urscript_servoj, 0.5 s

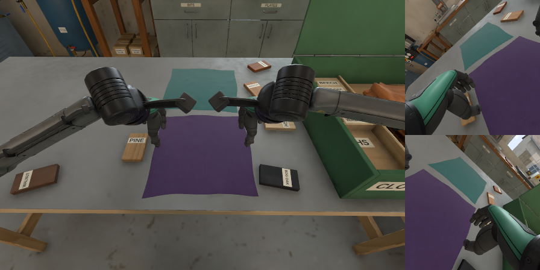R joints 89 52 -83 127 -132 82 -105, 484 -112 878, -2 -1 -100, 100 1 -2, 45, tips 15 17 124, 21 77 125, 4 77 126, -12 77 121, -27 79 110. L joints 60 45 -54 127 35 -95 62, 482 112 878, 0 0 -100, -100 -1 0, 45, tips 15 -17 124, 21 -76 125, 4 -77 125, -12 -77 121, -27 -79 109. Torso joints 191. Base. Head 0 38. Camera 168 0 1234, 66 0 -75, 0 -100 0
servoj([1.5531, 0.9091, -1.4509, 2.2086, -2.3085, 1.4395, -1.8334]) # right
rq_move(135) # right
set_thumb([0.015, 0.017, 0.124]) # right
set_index([0.021, 0.077, 0.125]) # right
set_middle([0.004, 0.077, 0.126]) # right
set_ring([-0.012, 0.077, 0.121]) # right
set_little([-0.027, 0.079, 0.110]) # right
servoj([1.0450, 0.7798, -0.9342, 2.2250, 0.6148, -1.6568, 1.0892]) # left
rq_move(137) # left
set_thumb([0.015, -0.017, 0.124]) # left
set_index([0.021, -0.076, 0.125]) # left
set_middle([0.004, -0.077, 0.125]) # left
set_ring([-0.012, -0.077, 0.121]) # left
set_little([-0.027, -0.079, 0.109]) # left
set_torso([0.191])
set_base([0.000, 0.000, 0.0000])
set_head([-0.0004, 0.6633])

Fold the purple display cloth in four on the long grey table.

servoj([1.4930, 0.8968, -1.4997, 2.1792, -2.4008, 1.3856, -1.8095]) # right
set_thumb([0.015, 0.016, 0.124]) # right
set_middle([0.004, 0.076, 0.126]) # right
set_ring([-0.012, 0.078, 0.121]) # right
set_little([-0.027, 0.080, 0.109]) # right
servoj([0.9830, 0.7865, -0.9756, 2.1966, 0.5390, -1.5815, 1.0982]) # left
rq_move(136) # left
set_thumb([0.015, -0.016, 0.124]) # left
set_head([-0.0017, 0.6637])
